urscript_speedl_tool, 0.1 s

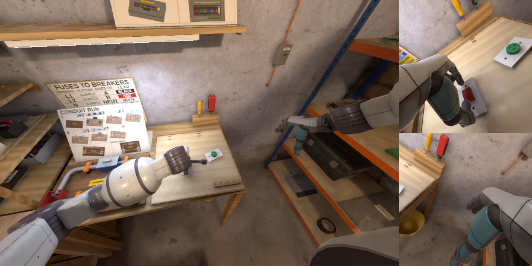R 416 466 422, 0 100 0, -14 0 99, 119, tips 21 -14 152, 30 130 154, 6 130 155. L -76 632 391, 0 100 0, 15 0 -99, 25, tips 24 -26 133, 25 -90 135, 9 -54 93. Base. Head -8 45. Camera 1528, 0 71 71, 100 0 0

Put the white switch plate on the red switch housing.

speedl(in_tool([0.000, 0.000, 0.000, 0.00, 0.00, 0.00]), a=5) # right
rq_move(0) # right
set_thumb([0.000, 0.000, 0.000]) # right
set_index([0.000, 0.000, 0.000]) # right
set_middle([0.000, 0.000, 0.000]) # right
speedl(in_tool([-0.004, 0.002, 0.053, 0.00, 0.00, 0.00]), a=5) # left
rq_move(200) # left
set_thumb([0.000, 0.000, 0.000]) # left
set_index([0.000, 0.000, 0.000]) # left
set_middle([0.000, 0.000, 0.000]) # left
set_base([0.000, 0.000, 0.00])
set_head([0.00, 0.00])
